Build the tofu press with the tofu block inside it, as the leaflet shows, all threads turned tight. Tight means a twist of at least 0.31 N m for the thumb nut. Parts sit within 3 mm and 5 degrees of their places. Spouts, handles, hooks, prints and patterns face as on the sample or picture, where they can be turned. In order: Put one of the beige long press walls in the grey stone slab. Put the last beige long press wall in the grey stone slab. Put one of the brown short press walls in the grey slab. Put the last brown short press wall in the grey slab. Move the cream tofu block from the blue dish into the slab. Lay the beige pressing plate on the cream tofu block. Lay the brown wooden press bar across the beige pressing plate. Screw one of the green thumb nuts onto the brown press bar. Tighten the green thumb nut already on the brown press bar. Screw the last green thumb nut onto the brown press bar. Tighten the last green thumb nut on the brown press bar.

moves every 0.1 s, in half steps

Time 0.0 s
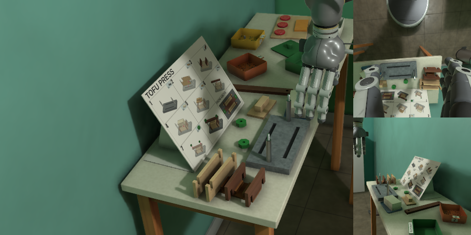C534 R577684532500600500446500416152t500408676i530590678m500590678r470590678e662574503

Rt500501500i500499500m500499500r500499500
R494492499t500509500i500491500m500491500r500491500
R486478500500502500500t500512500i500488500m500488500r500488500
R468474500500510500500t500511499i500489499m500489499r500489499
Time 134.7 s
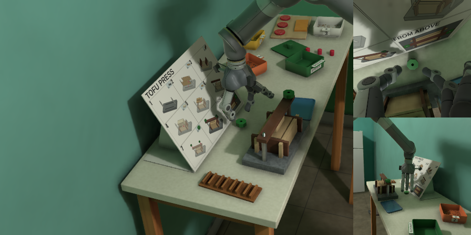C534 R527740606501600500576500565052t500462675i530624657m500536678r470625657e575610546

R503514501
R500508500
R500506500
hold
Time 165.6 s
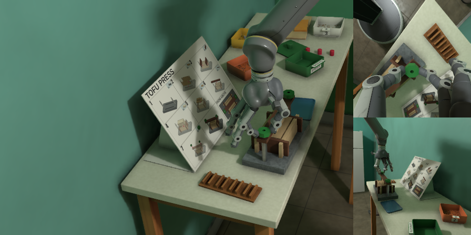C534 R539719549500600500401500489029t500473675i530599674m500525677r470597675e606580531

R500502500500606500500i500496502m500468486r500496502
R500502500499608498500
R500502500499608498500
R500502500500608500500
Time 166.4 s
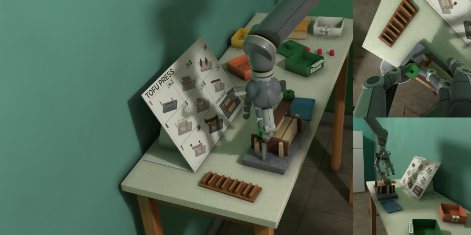C534 R539720549500600499498501600029t500473675i530595676m500525677r470595676e603580521

R501502497500608500500e487504467
R500502500500604500500
R499502498499592498500
R499502498499580498500
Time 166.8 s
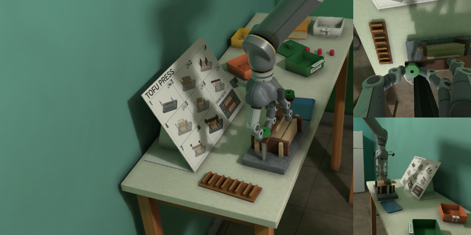C534 R540720549500600499561501579029t500473675i530595676m500525677r470595676e600581515

R499502498500574500500
R499502498500572500500
R499502498500572500500
R499502498500570500500
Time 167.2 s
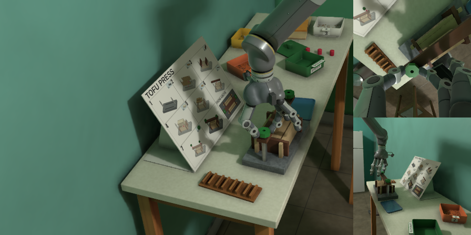C534 R540720549500600500596500528029t500473675i530595676m500525677r470595676e599582510

R499502498500570500500
R499502498500572500500
R499502498500572500500
R499502498500572500500
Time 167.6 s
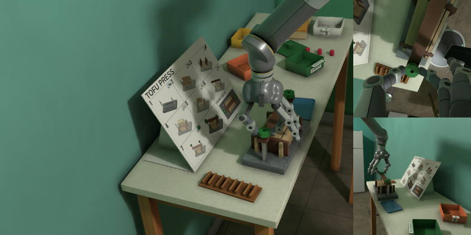C534 R540720549500600500596500473029t500473675i530595676m500525677r470595676e597583505

R499502498500572500500
R500502500500568500500
R500502500500540500500
R499502498500514500500
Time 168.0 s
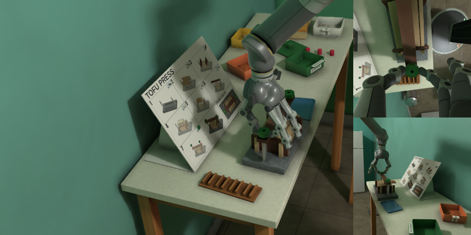C534 R540720549500600500579500438029t500473675i530595676m500525677r470595676e595585500

hold
hold
R500500500500496500500t500517495m500475491
R500496500t500506499m500491498
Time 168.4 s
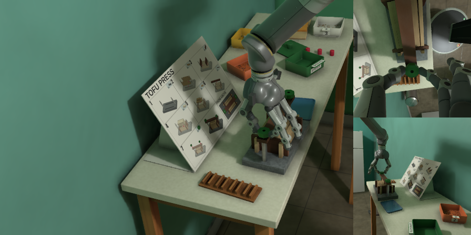C534 R540720549500600499579499439029t500472675i530595676m500525677r470595676e595585500

Rt500499500m500501500
R499498498501490502500t500498500m500502500
R500500500500454500500t500497499m500503499
R500500500500416500500t500496499m500503499
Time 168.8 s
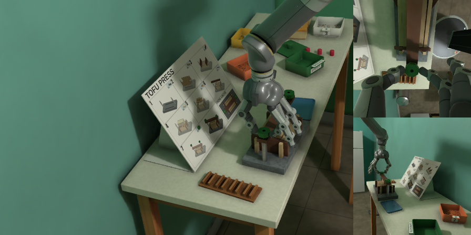C534 R539719548500600500591500459036t500469675i530595676m500528677r470595676e596584502

R501500502500396500500t500492500i500514492m500508500r500514492
R501498502500392500500i500517491m500507501r500517491
R500498500498392501500t500496501i500517490r500520488
R500500500498392501500i500516489r500516489
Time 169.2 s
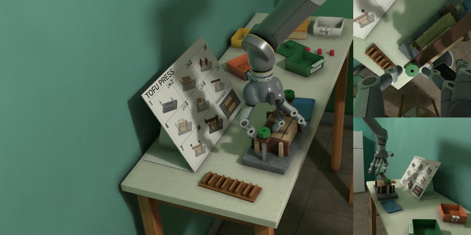C534 R539719548500600499592500540049t500463676i530613667m500535678r470614666e599582510

R500500500500392500500i500512491r500512490
R500500500500392500500i500509492
R500500500498392501500r500504496
R501500502498394501500r500503498
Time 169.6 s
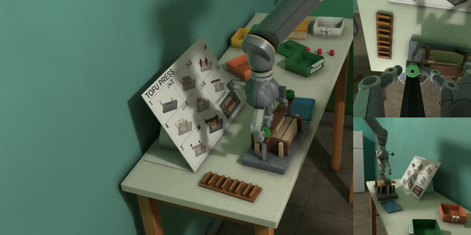C534 R539719548500600499532501595050t500463676i530623658m500535678r470623658e601580516

R501498502500392500500
R500500500500392500500i500501499
R499500498498392501500
R500500500498392501500
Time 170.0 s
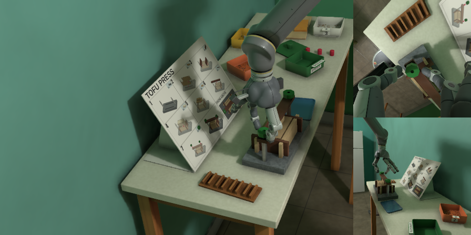C534 R539719548500600499452501587050t500463676i530624657m500535678r470625657e603580522

R501498502501394502500
R502500499501394502500
R502500499500392500500
R501500502499392498500
